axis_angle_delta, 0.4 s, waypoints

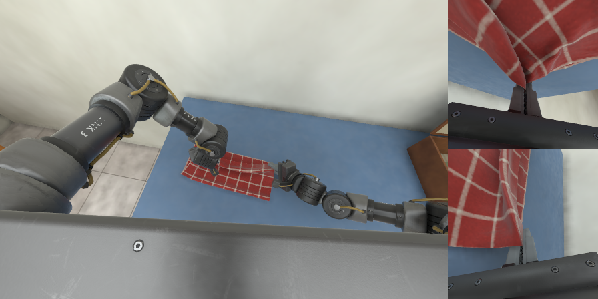R 452 -181 50, 68 44 -59, 58 17 80, 2. L 515 122 59, 59 21 -78, -34 94 0, 2. Base. Head 3 60. Camera 117 3 754, 50 3 -87, 5 -100 0

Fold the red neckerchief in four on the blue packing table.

right position: 0.5 -0.1 -1.7; rotation: 0.61 -0.54 -0.58 0.5; gripper: 0.3
left position: 0.6 -0.1 -2.2; rotation: 0.29 -0.89 -0.34 1.4; gripper: 0.0
base: 0.1 0.0 0.0
